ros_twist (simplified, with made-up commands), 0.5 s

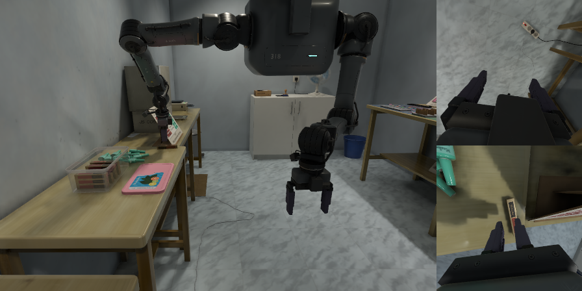R -262 -554 70, -23 -3 -97, -97 -11 23, 25. L 390 -37 14, 0 0 -100, 0 -100 0, 94. Base. Camera 1020 -326 408, -96 4 -29, 5 100 -1

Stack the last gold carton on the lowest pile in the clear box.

right_twist: {linear: {x: -0.022, y: 0.011, z: -0.008}, angular: {x: 0.00, y: 0.02, z: 0.00}}
right_gripper: {position: 0.025}
left_twist: {linear: {x: 0.000, y: 0.000, z: 0.000}, angular: {x: 0.00, y: 0.00, z: 0.00}}
left_gripper: {position: 0.094}
cmd_vel: {linear: {x: 0.000, y: 0.000}, angular: {z: 0.000}}
